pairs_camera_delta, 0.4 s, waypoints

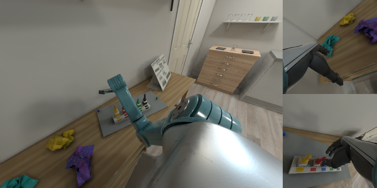R -124 40 632, 0 79 62, 0 -62 79, 20, tips 15 30 124, 24 64 125, 7 64 125. L -352 415 209, 5 81 59, 86 26 -43, 96, tips 15 12 123, 21 -106 124, 4 -106 125. Base. Head -60 38. Camera 1370, 0 -79 -61

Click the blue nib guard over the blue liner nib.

R: position x=-61 y=-8 z=+6 rotation rx=-0.3 ry=-4.6 rz=-3.4 grip=+3 thumb thumb_x=+0 thumb_y=-2 thumb_z=+0 index index_x=+0 index_y=+1 index_z=+0 middle middle_x=+0 middle_y=+1 middle_z=+0 | L: position x=+0 y=+0 z=+0 | base forward=+0 left=+0 turn_left=+0.0
